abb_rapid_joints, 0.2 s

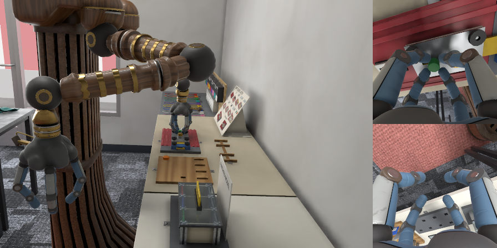R joints 37 87 103 122 100 81 0, 48 -720 199, 0 0 -100, 94 34 0, 60, tips 0 -40 179, 40 0 179, 0 40 179, -40 0 179. L joints 77 80 -126 134 -124 72 7, 404 319 63, 0 0 -100, 52 -86 0, 32, tips 0 25 178, 25 0 178, 0 -28 178, -25 0 178. Torso joints 464. Base. Camera 349 -1459 644, 5 96 -29, 100 -3 5
T_ROB_R: MoveAbsJ [37.1,86.6,103.1,121.7,100.0,81.0,0.0], vmax, fine, tool0;
T_ROB_R: g_MoveTo 59.8;
T_ROB_R: Set_thumb [0.0,-39.8,178.7];
T_ROB_R: Set_index [39.6,0.0,178.8];
T_ROB_R: Set_middle [0.0,39.6,178.7];
T_ROB_R: Set_ring [-39.7,0.0,178.8];
T_ROB_L: MoveAbsJ [77.0,80.3,-126.3,134.5,-123.9,72.4,7.1], vmax, fine, tool0;
T_ROB_L: g_MoveTo 32.5;
T_ROB_L: Set_thumb [0.0,24.5,178.3];
T_ROB_L: Set_index [24.9,-0.4,178.4];
T_ROB_L: Set_middle [-0.2,-27.5,178.2];
T_ROB_L: Set_ring [-25.0,-0.2,178.4];
Set_torso [463.6];
Set_base [0.0,0.0,0.0];

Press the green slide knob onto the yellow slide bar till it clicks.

T_ROB_R: g_MoveTo 59.7;
T_ROB_R: Set_thumb [0.0,-39.4,179.0];
T_ROB_R: Set_index [39.6,0.0,179.4];
T_ROB_R: Set_middle [0.0,39.6,179.4];
T_ROB_R: Set_ring [-39.6,0.0,179.4];
T_ROB_L: g_MoveTo 35.4;
T_ROB_L: Set_thumb [0.0,27.5,178.3];
T_ROB_L: Set_index [27.3,-0.4,178.5];
T_ROB_L: Set_ring [-26.9,-0.2,178.5];
Set_base [-0.1,0.1,0.0];
